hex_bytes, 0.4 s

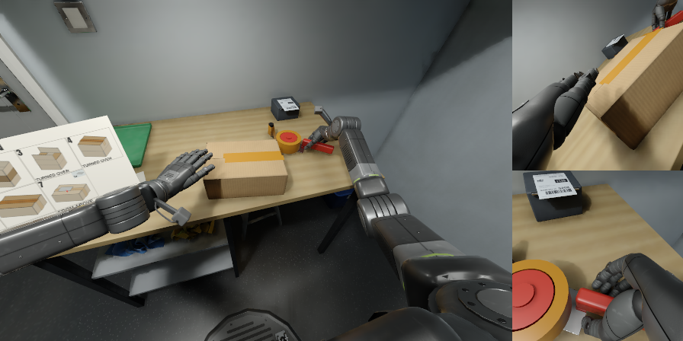R 236 524 666, -49 86 14, 43 10 90, 41, tips 14 19 124, 21 74 125, 4 76 125, -12 71 121, -27 78 109. L -166 443 357, 14 91 40, -30 42 -86, 29, tips 55 -104 75, 27 -144 97, 4 -153 102, -18 -145 98, -40 -123 85. Base. Head -17 43. Camera 550, 1 72 69, 100 -2 0

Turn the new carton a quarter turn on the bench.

8487F07868008008009598008008008008008008008008007EE83380B80080080082C8357CA77D8097EBB31800800800800800800800800800800800800800800800800800800800800
